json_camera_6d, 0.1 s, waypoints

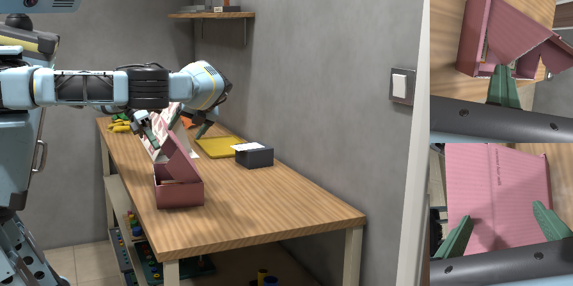R -94 -39 1451, -47 61 64, 88 29 37, 86. L -202 10 1600, 52 79 -32, 11 -43 -90, 0. Base. Camera 572, -2 -96 -27
{"right": {"position": [-0.094, -0.039, 1.451], "rotation": [-0.039, -0.736, 0.676, 0.881, 0.295, 0.371], "gripper": 0.086}, "left": {"position": [-0.202, 0.010, 1.600], "rotation": [0.848, -0.433, 0.305, 0.105, -0.426, -0.898], "gripper": 0.000}, "base": [0.000, 0.000, 0.000]}

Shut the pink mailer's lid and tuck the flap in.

{"right": {"position": [-0.093, -0.039, 1.452], "rotation": [-0.028, -0.735, 0.677, 0.884, 0.298, 0.360], "gripper": 0.086}, "left": {"position": [-0.202, 0.018, 1.607], "rotation": [0.892, -0.311, 0.327, 0.076, -0.611, -0.788], "gripper": 0.006}, "base": [0.001, 0.000, 0.001]}
